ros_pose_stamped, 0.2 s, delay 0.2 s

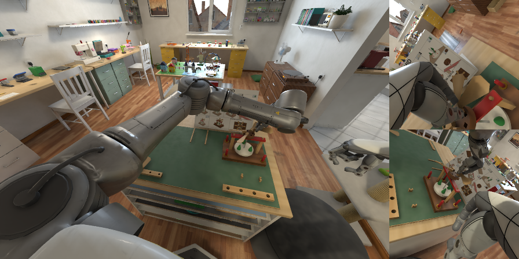R 603 -303 241, 0 0 -100, 52 85 0, 6, tips 17 35 123, 18 67 124, 7 47 80, -11 44 71. L 726 -12 214, -10 26 -96, -97 -22 4, 0, tips 17 -40 135, 17 -63 136, 7 -48 70, -11 -46 62. Base. Camera 131 37 648, 66 35 -66, 47 -88 0
right_pose: {position: {x: 0.6035, y: -0.3027, z: 0.2411}, orientation: {x: -0.270, y: -0.963, z: 0.000, w: 0.001}}
right_gripper: {position: 0.0064}
right_thumb: {thumb_x: 0.0170, thumb_y: 0.0347, thumb_z: 0.1227}
right_index: {index_x: 0.0182, index_y: 0.0673, index_z: 0.1239}
right_middle: {middle_x: 0.0070, middle_y: 0.0472, middle_z: 0.0802}
right_ring: {ring_x: -0.0107, ring_y: 0.0436, ring_z: 0.0713}
left_pose: {position: {x: 0.7263, y: -0.0116, z: 0.2142}, orientation: {x: -0.773, y: 0.619, z: 0.120, w: 0.072}}
left_gripper: {position: 0.0001}
left_thumb: {thumb_x: 0.0166, thumb_y: -0.0395, thumb_z: 0.1350}
left_index: {index_x: 0.0170, index_y: -0.0633, index_z: 0.1355}
left_middle: {middle_x: 0.0073, middle_y: -0.0483, middle_z: 0.0700}
left_ring: {ring_x: -0.0109, ring_y: -0.0464, ring_z: 0.0620}
base: {forward: 0.0000, left: 0.0000, turn_left: 0.000}

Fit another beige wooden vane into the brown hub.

right_pose: {position: {x: 0.6034, y: -0.3029, z: 0.2411}, orientation: {x: -0.270, y: -0.963, z: 0.001, w: 0.001}}
right_gripper: {position: 0.0060}
right_thumb: {thumb_x: 0.0173, thumb_y: 0.0354, thumb_z: 0.1227}
right_index: {index_x: 0.0183, index_y: 0.0664, index_z: 0.1238}
right_middle: {middle_x: 0.0069, middle_y: 0.0474, middle_z: 0.0805}
right_ring: {ring_x: -0.0107, ring_y: 0.0436, ring_z: 0.0714}
left_pose: {position: {x: 0.7245, y: -0.0097, z: 0.2135}, orientation: {x: -0.773, y: 0.619, z: 0.120, w: 0.072}}
left_gripper: {position: 0.0000}
left_thumb: {thumb_x: 0.0167, thumb_y: -0.0468, thumb_z: 0.1328}
left_index: {index_x: 0.0181, index_y: -0.0557, index_z: 0.1332}
left_middle: {middle_x: 0.0072, middle_y: -0.0484, middle_z: 0.0702}
left_ring: {ring_x: -0.0109, ring_y: -0.0454, ring_z: 0.0630}
